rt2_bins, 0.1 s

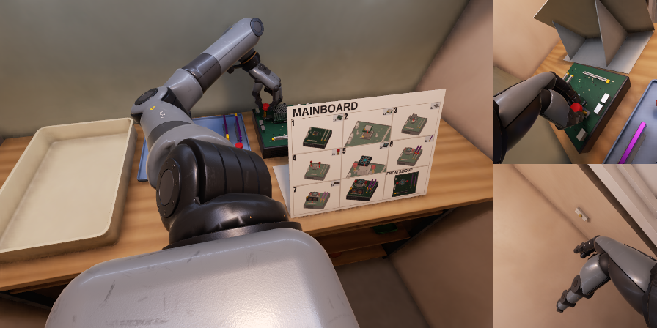R 512 -296 405, 79 61 -4, 61 -79 8, 96, tips 17 -13 122, 29 106 123, 6 107 125, -18 107 121. L 257 713 121, 0 1 -100, -90 44 0, 16, tips 17 -30 123, 25 -62 124, 6 -63 124, -13 -42 57. Head 79 49. Camera 64 76 578, 13 64 -75, 98 -19 0

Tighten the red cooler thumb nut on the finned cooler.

0 128 128 128 128 128 128 0 128 128 128 128 128 128 128 128 128 128 128 128 128 128 128 128 128 122 246 128 132 129 128 125 128 128 126 128 128 128 128 128 128
